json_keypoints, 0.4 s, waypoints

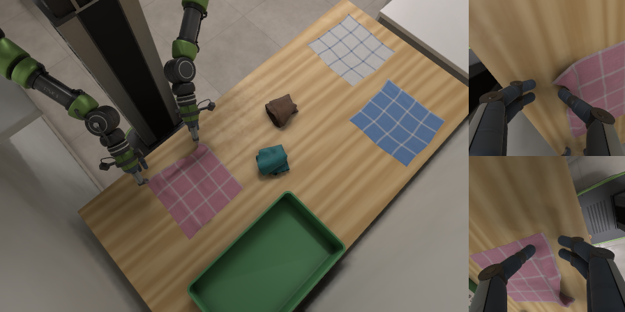R 281 -210 827, 21 2 -98, -92 34 -19, 35, tips 0 -26 145, 12 25 146, -12 25 147. L 284 12 826, 18 -11 -98, 86 -47 21, 34, tips 0 26 145, 12 -25 146, -12 -25 147. Base. Camera 675 -167 1750, -24 23 -94, 68 74 1
{"right": {"points": [255.9, -212.5, 943.9, 306.5, -219.3, 831.9, 256.1, -200.8, 821.4], "thumb": [0.0, -26.5, 145.1], "index": [11.5, 25.3, 146.1], "middle": [-11.5, 25.2, 146.6]}, "left": {"points": [262.2, 25.4, 943.4, 307.0, -1.0, 831.9, 260.4, 24.3, 820.4], "thumb": [0.0, 26.1, 145.3], "index": [11.5, -25.4, 146.3], "middle": [-11.5, -25.3, 146.9]}, "base": [0.0, 0.0, 0.000]}

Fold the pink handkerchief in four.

{"right": {"points": [267.1, -212.5, 960.9, 305.8, -220.5, 844.3, 254.5, -202.0, 838.9], "thumb": [0.0, -26.2, 145.1], "index": [11.5, 26.3, 146.2], "middle": [-11.5, 25.7, 146.5]}, "left": {"points": [270.4, 13.3, 961.5, 308.1, 0.3, 845.0, 255.6, 15.3, 839.3], "thumb": [0.0, 26.2, 145.2], "index": [11.5, -25.7, 146.5], "middle": [-11.5, -25.8, 146.9]}, "base": [-0.1, 0.0, 0.000]}
